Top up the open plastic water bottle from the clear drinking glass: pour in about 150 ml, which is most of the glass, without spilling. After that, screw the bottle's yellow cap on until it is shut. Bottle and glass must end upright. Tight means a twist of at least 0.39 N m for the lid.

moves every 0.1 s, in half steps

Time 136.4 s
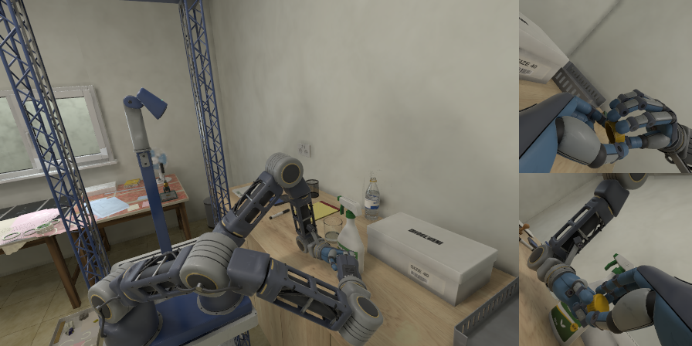C517 R549622399517567572515426566025t511527606i520564608m502564609r490570602e467578358 L551624401479488403402500522014t513480605i512443605m505463553r491464547e515555440

hold
Lt498488497i502512497
hold
hold
hold
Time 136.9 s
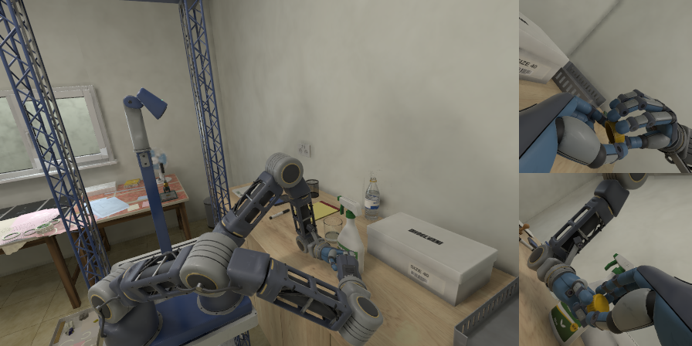C517 R549622399517567572515426566025t511527606i520563608m502564609r490570602e467578358 L551624401479488403402500522014t512479605i513443605m505463553r491464547e515555440

hold
hold
hold
hold
hold
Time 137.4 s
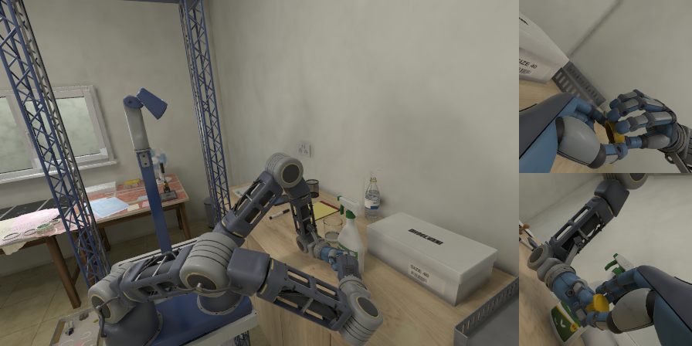C517 R549622399517567572515426566024t511527606i520563608m502564609r490570602e467578358 L551624401479488403402500522014t512479605i513443605m505463553r491464547e515555440

hold
hold
hold
hold
hold
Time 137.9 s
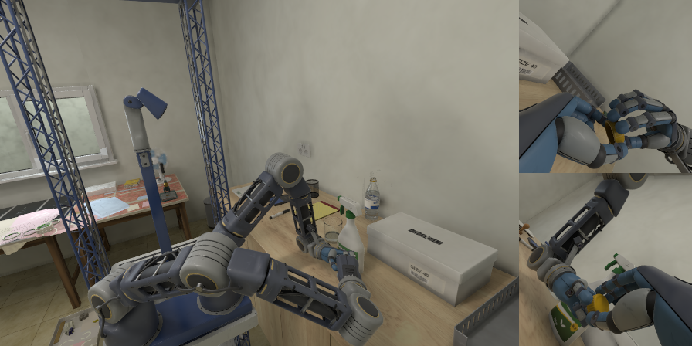C517 R549622399517567572515426566024t511527606i520563608m502564609r490570602e467578358 L551624401479488403402500522014t512479605i513443605m505463553r491464547e515555440

hold
hold
hold
hold
hold
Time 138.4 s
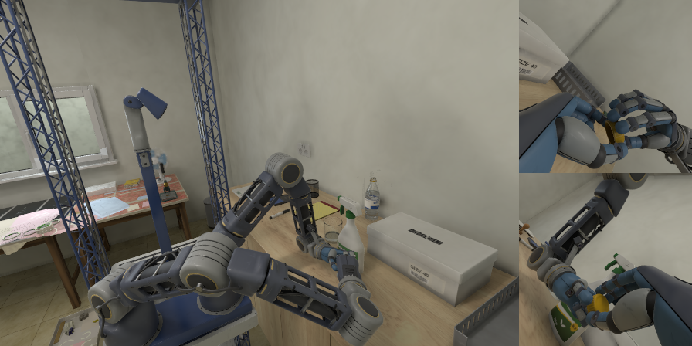C517 R549622399517567572515426566024t511527606i520563608m502564609r490570602e467578358 L551624401479488403402500522014t512479605i513443605m505463553r491464547e515555440

hold
hold
hold
hold
hold
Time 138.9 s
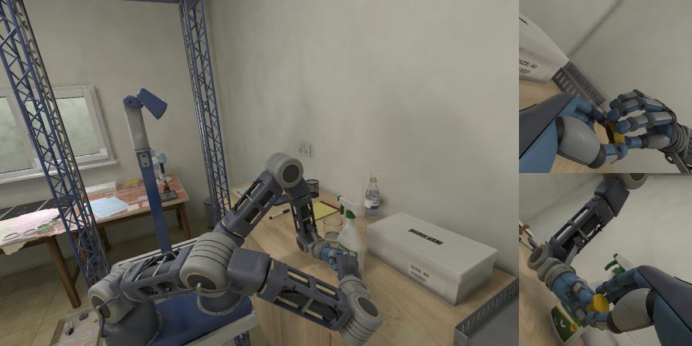C517 R549622399517567572515426566024t511527606i520563608m502564609r490570602e467578358 L551624401479488403402500522014t512479605i513443605m505463553r491464547e515555440

hold
hold
hold
hold
hold
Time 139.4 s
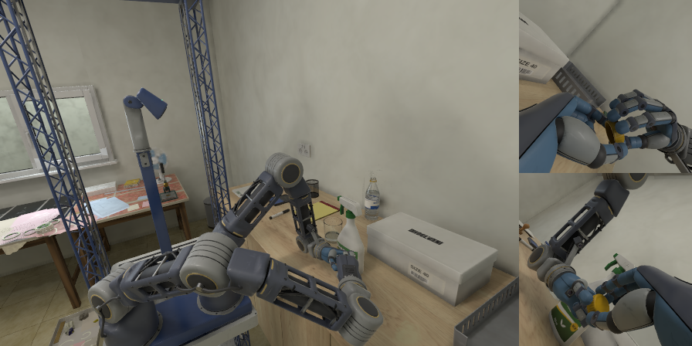C517 R549622399517567572515426566024t511527606i520563608m502564609r490570602e467578358 L551624401479488403402500522014t512479605i513443605m505463553r491464547e515555440

hold
hold
hold
L498498502
hold
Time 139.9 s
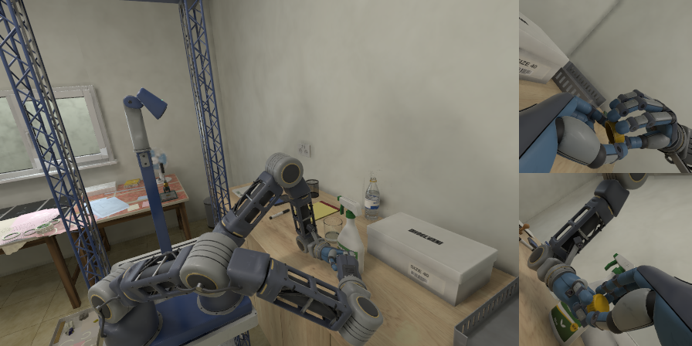C517 R549622399517567572515426566024t511527606i520564608m502564610r490570602e467578358 L551624402478488403402500522014t512479605i513443605m505463553r491464547e515555440

hold
hold
Lt500489497i502511497
Lt500495499i501505499
Lt500501500i500499500
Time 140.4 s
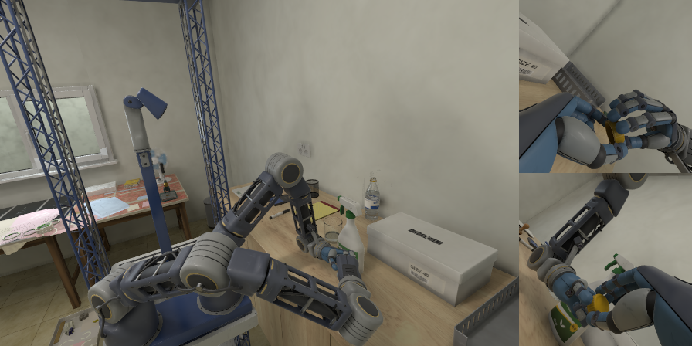C517 R549622399517567572515426566024t511527606i520564608m502564610r490570602e467578358 L551624402478488403402500522014t512479604i513442605m505463553r491464547e515555440

Lt500503500i500498500
Lt499505500i499496500
Lt500513500i500487500m500501503r500501503
R498500500498500500500 Lt500513500i500487500m500501506r500501504
Lm500501507r500501504
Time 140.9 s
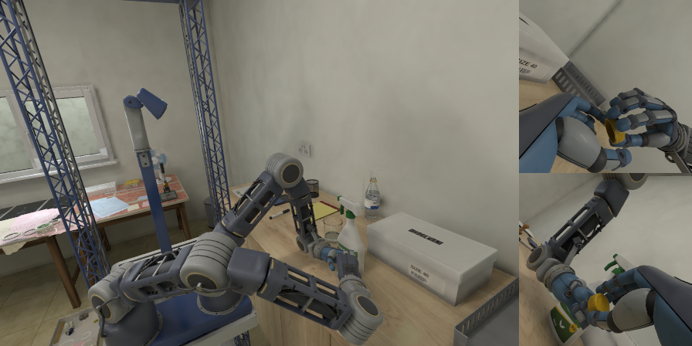C517 R550622399517568572515426566024t511528605i520564608m502566610r490570602e467577358 L551624401478488403402500522030t512490605i513431605m505463555r492464549e515555440

R496498501 Lr500501505
Lm500500504r500501504
Lr500501504
hold
hold
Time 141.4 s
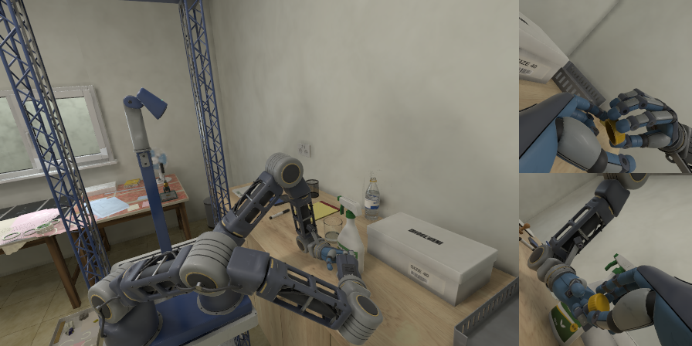C517 R549622399517568571515427566024t511528605i520564608m502566610r490570602e467577358 L551624401478488403402500522037t512495605i513427605m505464562r492466555e515555440

hold
hold
L495498505
L494498511
L489498524
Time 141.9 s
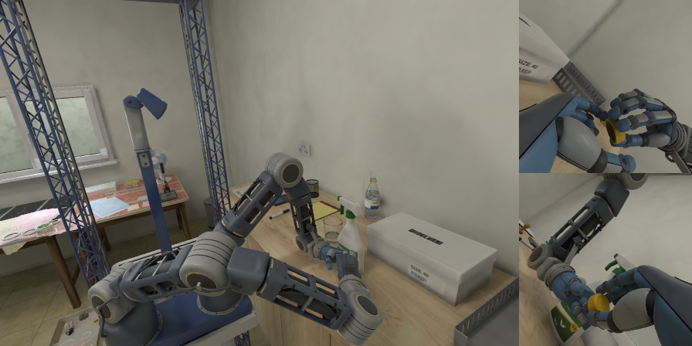C517 R549622399517568571515427566024t511528605i520564608m502566610r490570602e467577358 L550624402478488403402500522037t512495605i513427605m505464562r492466555e515555441

L484498540
L474496560
L466494577e473500552
L460488590500496500500e461496562
L458484598500492500500e461492553
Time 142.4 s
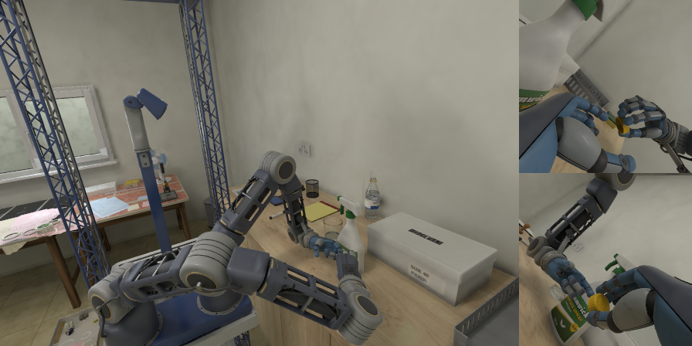C517 R549622399517568571515427566024t511528605i520564608m502566610r490570602e467577358 L543623420480488403402499520037t512495605i513427605m505464562r492466555e509555452

L464480601502486500500
L472474602504480501500
L486470603506474503500
L500468604506468503500
L515470601506464503500
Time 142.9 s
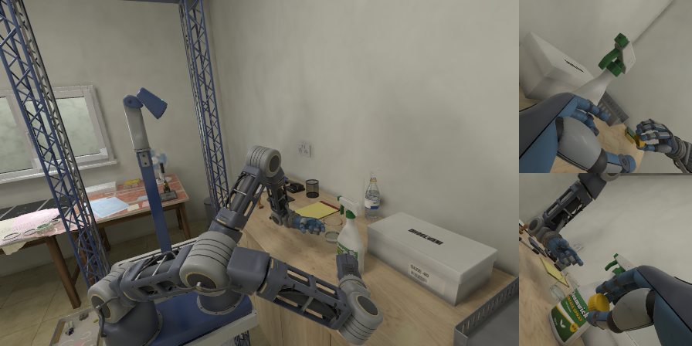C517 R549622399517568571515427566024t511528605i520564608m502566610r490570602e467577358 L539616448501492400400497499037t512495605i513427605m505464562r492466555e498551460

L530472596506462503500
L543476592505462505500
L554480588507464505500
L561486583507464504500
L566492578506462503500
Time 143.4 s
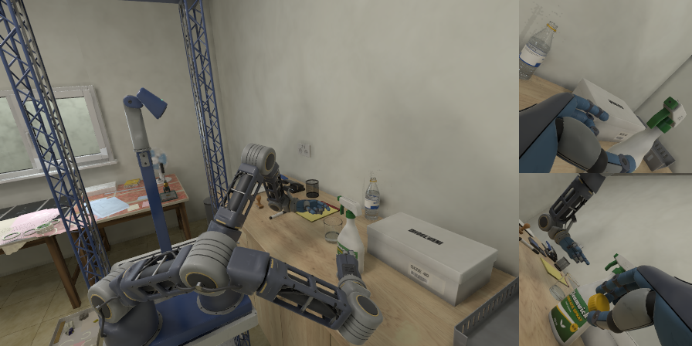C517 R549622399517568571515427566024t511528605i520564608m502566610r490570602e467577358 L553611473536499407407494465037t512495605i513427605m505464562r492466555e495550461

L568498577506462503500
L571502573507462504500
L574506572507462505500
L576510572505462505500
L576514572507462504500
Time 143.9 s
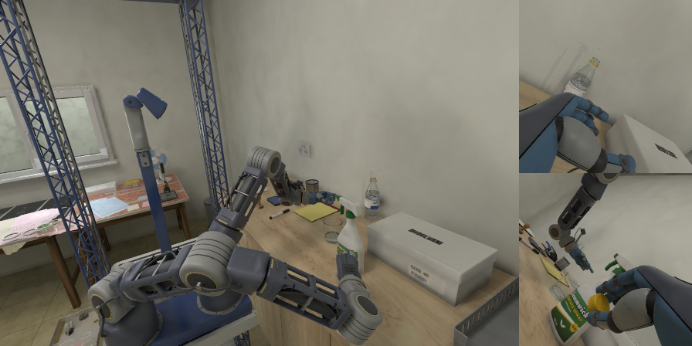C517 R549622399517568571515427566024t511528605i520564608m502566610r490570602e467577358 L575612495566506425425494434037t512495605i513427605m505464562r492466555e500553461

L574518570507462504500
L572520569507462505500
L574522570507462505500
L571524573507462504500e545542497
L567526572506464503500e547548497
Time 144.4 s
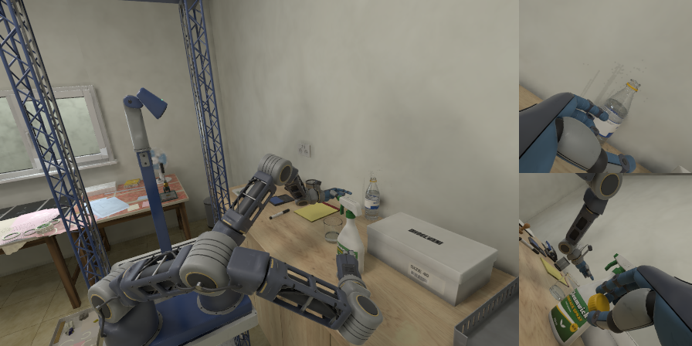C517 R549622399517568571515427566024t511528605i520564608m502566610r490570602e467577358 L596617515587513453453497412037t512495605i513427605m505464562r492466555e510562461

L560524567505466505500
L550520557505470505500
L535516540504478503500
L522510525502486500500
L510504512502494500500
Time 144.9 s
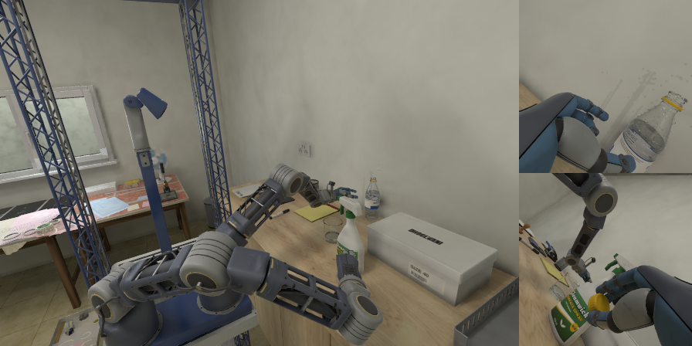C517 R549622399517568571515427566024t511528605i520564608m502566610r490570602e467577358 L608622530595517474474499403037t512495605i513427605m505464562r492466555e518572462

L501502504
hold
hold
hold
hold
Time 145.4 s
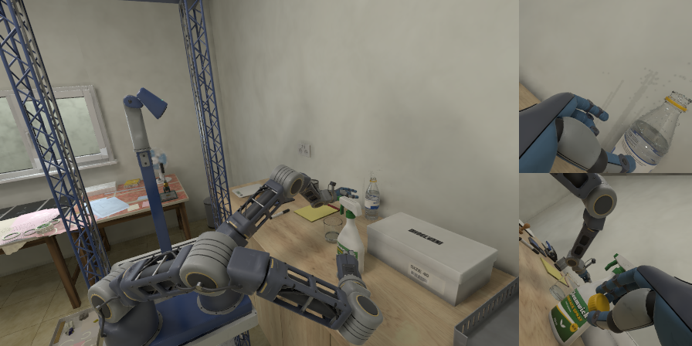C517 R549622399517568571515427566024t511528605i520564608m502566610r490570602e467577358 L609623530595517475475500403037t512495605i513427605m505464562r492466555e518573462

hold
L498496502
hold
hold
L496498501
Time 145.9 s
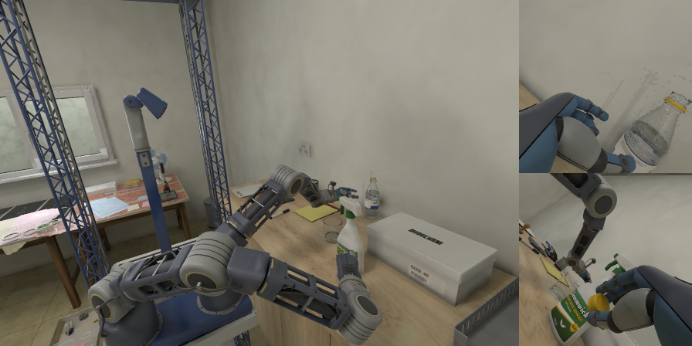C517 R549622399517568571515427566024t511528605i520564608m502566610r490570602e467577358 L609623530595517475475500403037t512495605i513427605m505464562r492466555e518573462

hold
Lt500501500i500498500m500500502
Lt500505500i501493500m499497515r500502508
Lt500511500i503488500m498486533r499494530
Lt501514499i504487499m498459540r498473545
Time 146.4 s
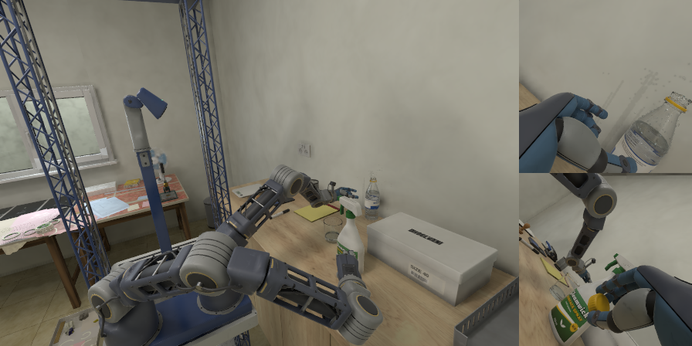C517 R549622399517568571515427566024t511528605i520564608m502566610r490570602e467577358 L609623530595517475475500403045t512499605i514421606m504462577r492468565e518573462

Lt501511499i504491499m499450529r498449539
Li503495499r499452520
Lm500479500
Lm500492499r500485498
Lr500492498
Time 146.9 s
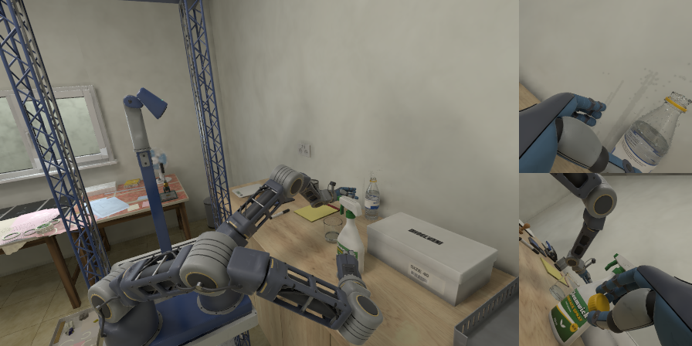C517 R549622399517568571515427566024t511528605i520564608m502566610r490570602e467577358 L609623530595517475475500403081t513510603i518411604m503412605r490415603e518573462

Lr500495499
hold
hold
hold
hold
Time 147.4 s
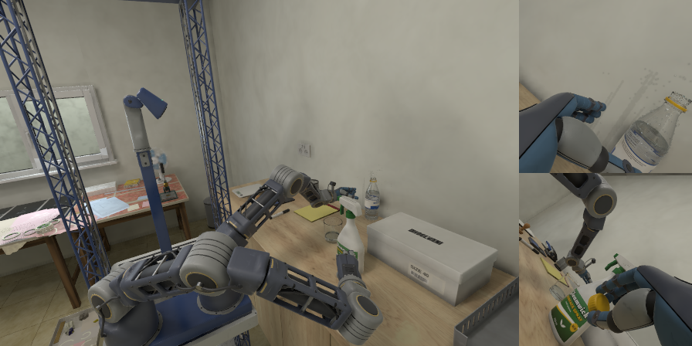C517 R549622399517568571515427566024t511528605i520564608m502566610r490570602e467577358 L609623530595517475475500403081t513510603i518411604m503410605r490410602e518573462

hold
hold
hold
hold
hold
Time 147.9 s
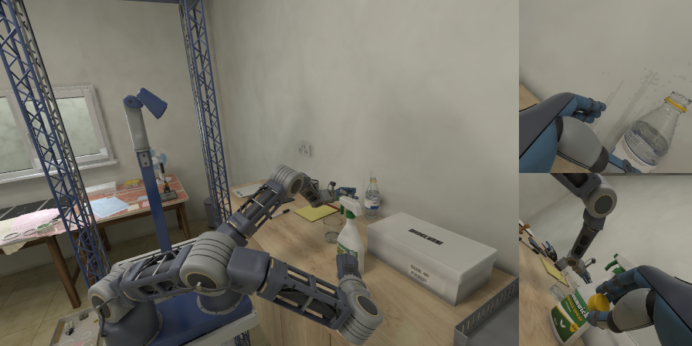C517 R549622399517568571515427566024t511528605i520564608m502566610r490570602e467577358 L609623530595517475475500403081t513510603i518411604m503410605r490410602e518573462

hold
hold
hold
hold
hold
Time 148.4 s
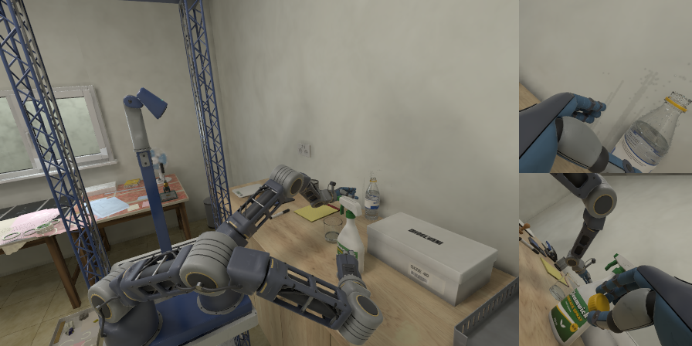C517 R549622399517568571515427566024t511528605i520564608m502566610r490570602e467577358 L609623530595517475475500403081t513510603i518411604m503410605r490410602e518573462

hold
hold
hold
hold
hold
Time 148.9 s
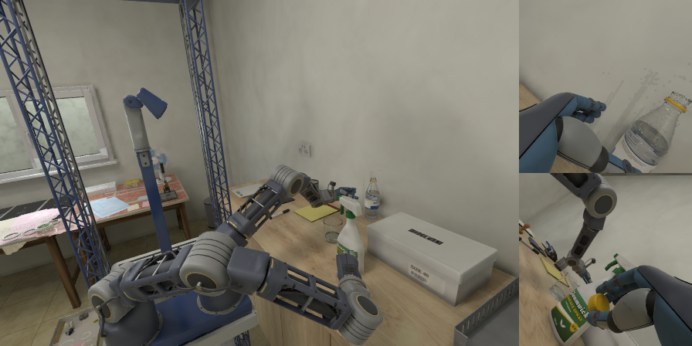C517 R549622399517568571515427566024t511528605i520564608m502566610r490570602e467577358 L609623530595517475475500403081t513510603i518411604m503410605r490410602e518573462

hold
hold
hold
hold
hold
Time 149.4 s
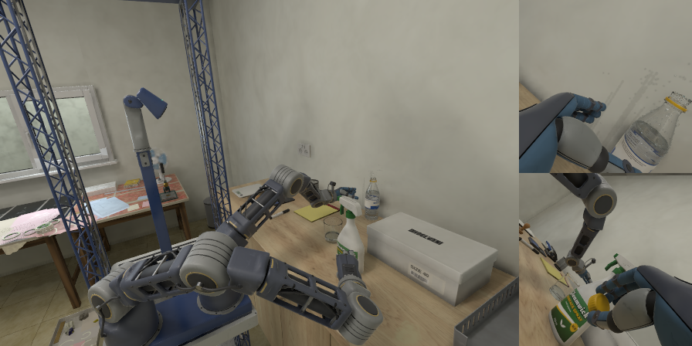C517 R549622399517568571515427566024t511528605i520564608m502566610r490570602e467577358 L609623530595517475475500403081t513510603i518411604m503410605r490410602e518573462

hold
hold
hold
hold
hold
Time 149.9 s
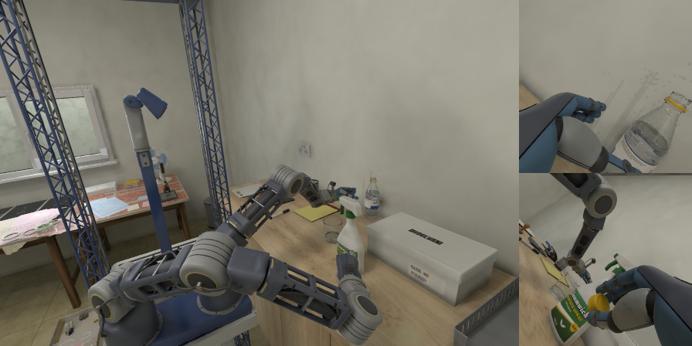C517 R549622399517568571515427566024t511528605i520564608m502566610r490570602e467577358 L609623530595517475475500403081t513510603i518411604m503410605r490410602e518573462

hold
hold
hold
hold
hold
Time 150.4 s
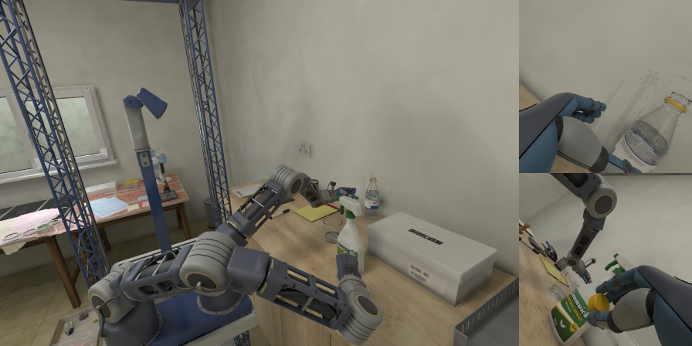C517 R549622399517568571515427566024t511528605i520564608m502566610r490570602e467577358 L609623530595517475475500403081t513510603i518411604m503410605r490410602e518573462

hold
hold
hold
hold
hold
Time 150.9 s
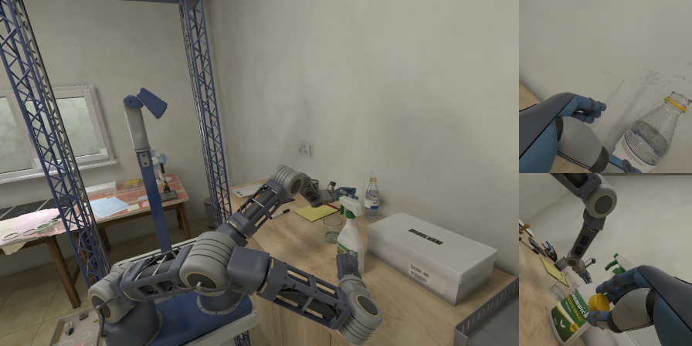C517 R549622399517568571515427566024t511528605i520564608m502566610r490570602e467577358 L609623530595517475475500403081t513510603i518411604m503410605r490410602e518573462

hold
hold
hold
hold
L506498499
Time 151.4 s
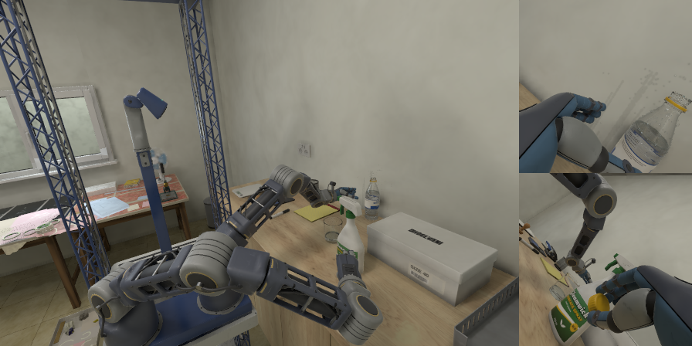C517 R549622399517568571515427566024t511528605i520564608m502566610r490570602e467577358 L609623530595517475475500403081t513510603i518411604m503410605r490410602e518573462

L517500495
L533504490
L545506488
L549508487
L547506489
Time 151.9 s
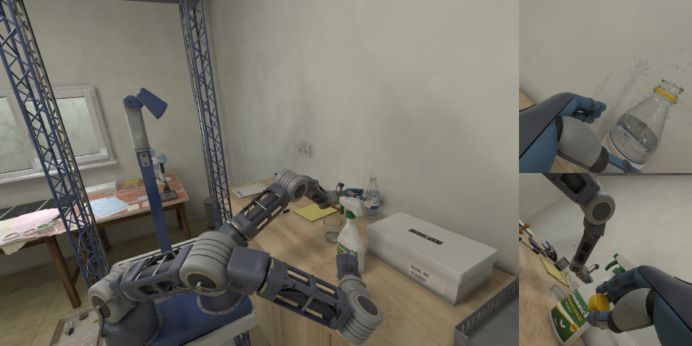C517 R549622399517568571515427566024t511528605i520564608m502566610r490570602e467577358 L619625528595517475475500403081t513510603i518411604m503410605r490410602e522578461

L538504491
L528502493
L517502495
L509500498
hold
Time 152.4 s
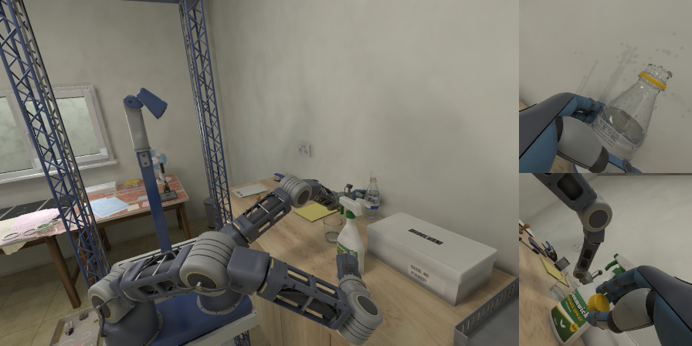C517 R549622399517568571515427566024t511528605i520564608m502566610r490570602e467577358 L626626526595517475475500403081t513510603i518411604m503410605r490410602e525583460

hold
hold
Lt500499500i500501500m500501500r500501500
Lt500491501i500505501m500505500r500505500
hold
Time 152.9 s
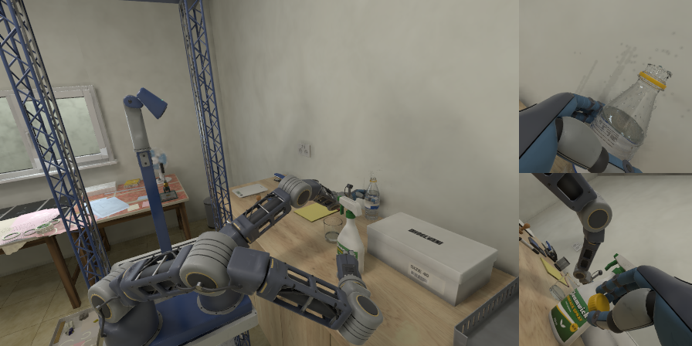C517 R549622399517568571515427566024t511528605i520564608m502566610r490570602e467577358 L627626526595517475475500403081t513508604i518413605m503411605r490412602e525583460

Lt499492501i500507501m500505500r500505500
Lt499494500i500506500m500505500r500505500
Lt499495500i500505500m500505500r500505500
Lt500495500i500504500m500505500r500505500
Lt500495500i500505500m500505500r500505500
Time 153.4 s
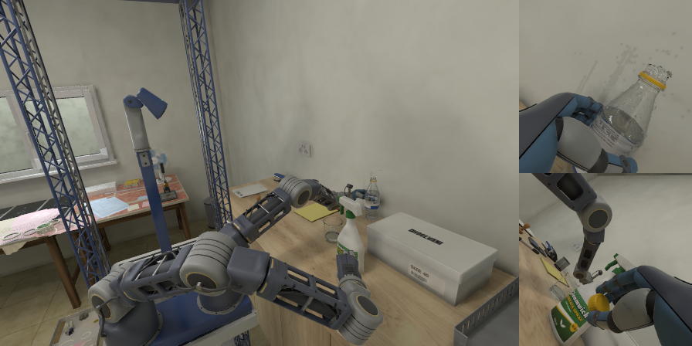C517 R549622399517568571515427566024t511528605i520564608m502566610r490570602e467577358 L626626526595517475475500403064t512497604i518421605m503419605r490420602e525583460

Lt500494500i500505500m500505500r500505500
Lt500499500i500505500m500505500r500505500
Li499500500m500505500r500505500
Lt500498500i500501500m500501500r500506500
Lt501482499i500509500m500503500r500502500
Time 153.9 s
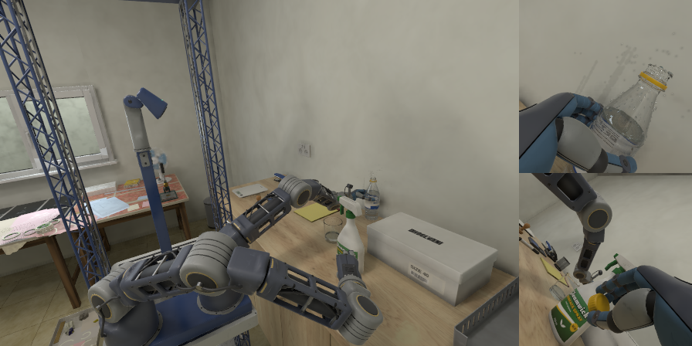C517 R549622399517568571515427566024t511528605i520564608m502566610r490570602e467577358 L626626526595517475475500403059t512496604i518424605m503425605r490426602e525583461

Lt502468495i500517499m500507499r500503500
Lt503460491i499522498m500510499r500505500
Lt503461490i499523498m500512499
Lt503462489i499524497m500513498
Lt503462488i500525496m500514498r500505500
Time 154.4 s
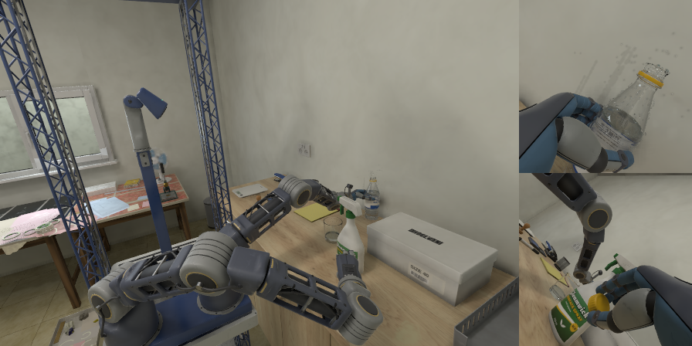C517 R549622399517568571515427566024t511528605i520564608m502566610r490570602e467577358 L626626525595517475475500403051t513490605i517427605m503426605r490426602e525583460

Lt503462488i500525496m500514498r500505500
Lt503462488i500526496m501515498r500505500
hold
Lt503461487i499526496m501515498r500505500
hold
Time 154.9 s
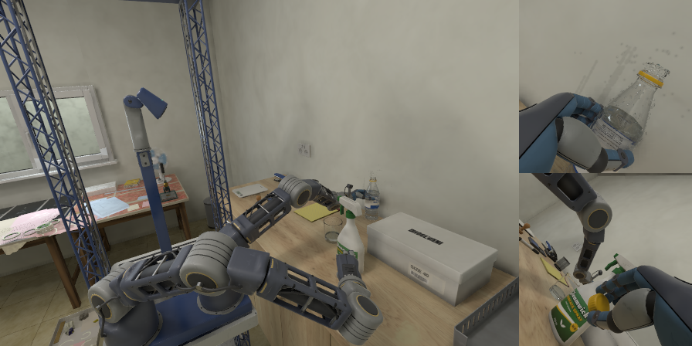C517 R549622399517568571515427566024t511528605i520564608m502566610r490570602e467577358 L626626526595517475475500403049t514490605i518428605m504428605r489428602e525583460

hold
hold
Li500526495m500515497r500505499
hold
hold
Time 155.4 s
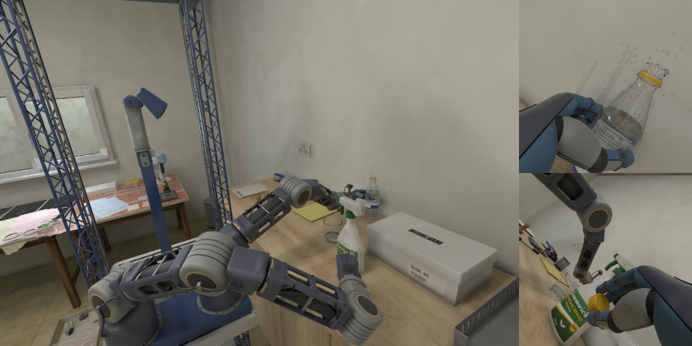C517 R549622399517568571515427566024t511528605i520564608m502566610r490570602e467577358 L626626526595517475475500403049t514490605i518428605m503428605r489429602e525583460

hold
Lt502460486r501506500
hold
hold
hold
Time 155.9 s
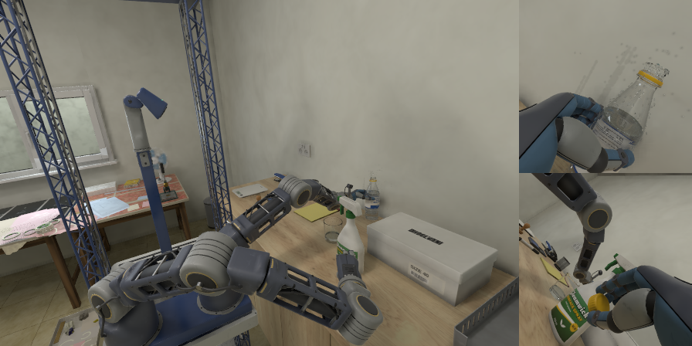C517 R549622399517568571515427566024t511528605i520564608m502566610r490570602e467577358 L626626526595517475475500403048t514490605i518429605m503429605r490429602e525583460

L494490501
L486484497
L477470493
L467460490
L454448487500502498500
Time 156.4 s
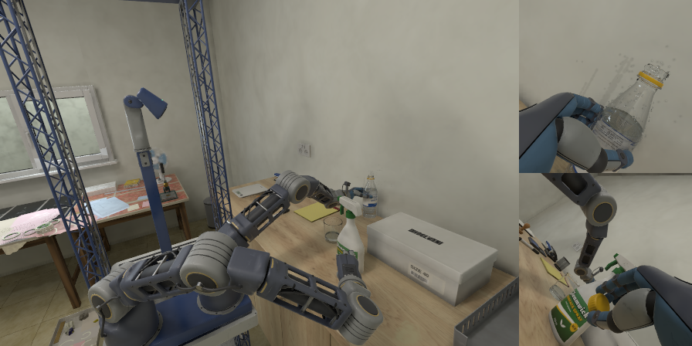C517 R549622399517568571515427566024t511528605i520564608m502566610r490570602e467577358 L622621524595517475475500403048t513489605i518429605m503429605r490429602e523577459

L443444481502506498500
L431440478502510500500e459430482
L423442475500516500500
L418446470500522500500t505460486
L416452469500526500500
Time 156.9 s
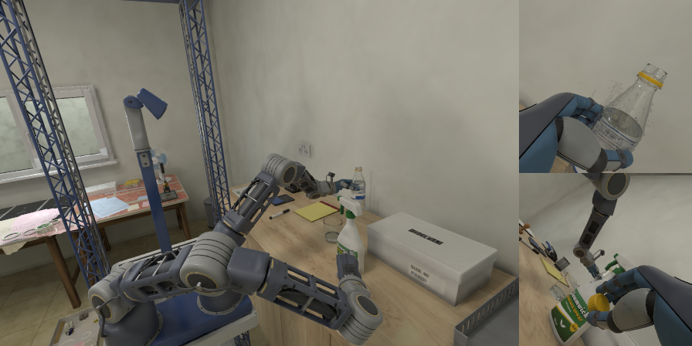C517 R549622399517568571515427566024t511528605i520564608m502566610r490570602e467577358 L604607517592517464464501407048t513489605i518429605m503429605r490429602e510558455

R498498502 L415456465500528500500
L416460461500530500500
R498496498 L416464459500532498500
R497494495498502500500 L417468457500532498500
R498490491494504501500 L418472451500532500500
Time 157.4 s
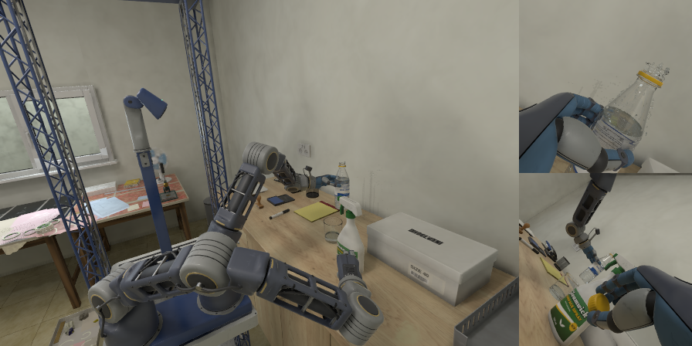C517 R550622398517568571515427567024t511528605i520564608m502566610r490570602e467577358 L581597505579517441440502420048t514489605i518429605m503429605r490429602e496546454

R498486487491504502500 L421474448500532500500
R497482483491504504500 L423478444500530500500
R498480479489506504500 L426482441500530500500
R499474473485508505500 L429486437500532500500
R498470471483508505500 L432488432500532500500
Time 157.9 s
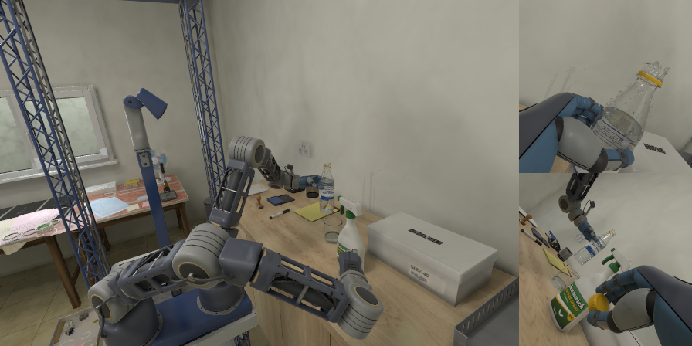C517 R550617392518576563522435573024t511528605i520564608m502566610r490570602e464572358 L560592488559518421420502441048t514489605i518429605m503429605r490429602e485539450

R497466473483508505500 L437492428500532500500
R497466473482508507500 L443496426500532500500
R497464475480508506500 L448500421500532500500
R497462475481508504500 L453502415500532500500
R498460477483508505500 L460508415500532500500
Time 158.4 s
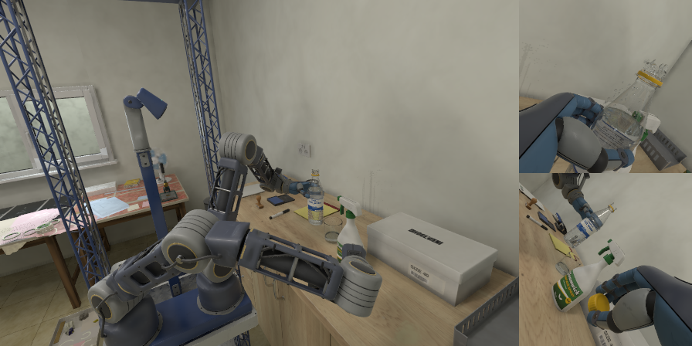C517 R550609384518586547531450581024t511528605i520564608m502566610r490570602e460564361 L544592466533518407406502466048t514489605i518429605m503429605r490429602e479535445

R498462479482508507500 L468512412500530500500
R496462481480508506500 L475514409498530500500
R495458483480510506500 L481516409498532500500
R497458485482510507500 L488520408500532500500
R496458487483508505500 L494524405500530498500
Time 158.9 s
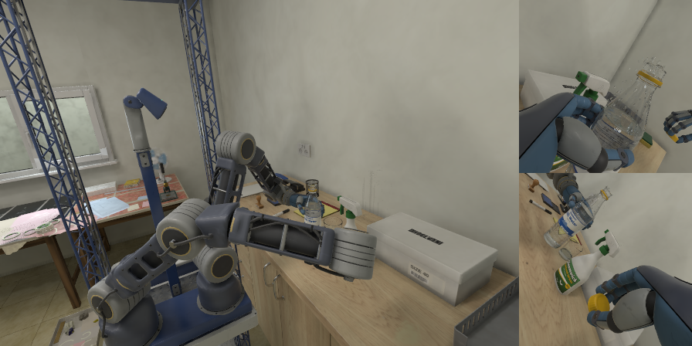C517 R549598378515594530541466585024t511528605i520564608m502566610r490570602e457559364 L537597440505517402400501495048t514489605i518429605m503429605r490429602e479533439

R496458489483508505500 L500526406500528498500
R497458495483508505500 L506528407500526500500
R498462500485506505500 L510532410500520500500
R496468501487506506500 L513534411500516500500
R497474504489506504500 L519536412500510500500
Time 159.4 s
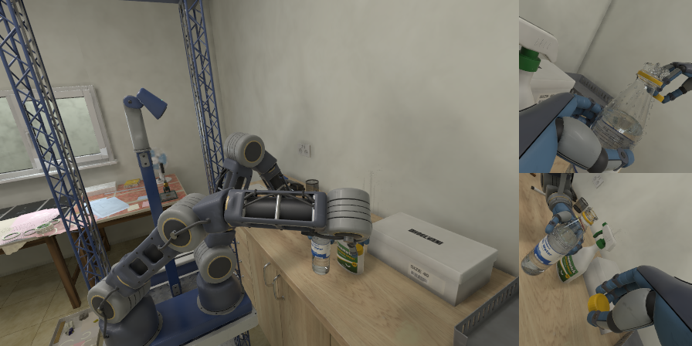C517 R549589376512598515548481586024t511528605i520564608m502566610r490570602e457557368 L539606414484517403401502517048t514489605i518429605m503429605r490429602e486535435

R497478506491504502500 L523538415500506500500
R497486506494502501500 L526540418
R497490506 L528540422
R497498504498498500500 L528540432
R497504504500496502500 L526538442e544526492
